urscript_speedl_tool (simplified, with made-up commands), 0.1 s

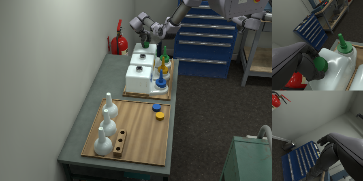R 695 904 1821, 10 77 63, -54 -49 68, 96, tips 15 -12 123, 26 105 124, 5 106 125, -16 106 122, -40 102 103. L 57 1032 1810, -1 100 0, -58 -1 -82, 46, tips 15 -17 124, 23 -78 125, 5 -77 125, -12 -42 56, -28 -40 51. Base. Camera 1234, -1 63 77, 100 1 0

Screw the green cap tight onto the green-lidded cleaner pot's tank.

right: speedl(in_tool([0.000, 0.000, 0.000, 0.00, 0.00, 0.00]), a=5)
right: rq_move(0)
right: set_thumb([0.000, 0.000, 0.000])
right: set_index([0.000, 0.000, 0.000])
right: set_middle([0.000, 0.000, 0.000])
right: set_ring([0.000, 0.000, 0.000])
right: set_little([0.000, 0.000, 0.000])
left: speedl(in_tool([-0.001, 0.003, -0.002, -0.01, 0.02, 1.48]), a=5)
left: rq_move(173)
left: set_thumb([0.000, 0.000, 0.000])
left: set_index([0.000, 0.000, 0.000])
left: set_middle([0.000, 0.000, 0.000])
left: set_ring([0.000, 0.000, 0.000])
left: set_little([0.000, 0.000, 0.000])
set_base([0.000, 0.000, 0.00])
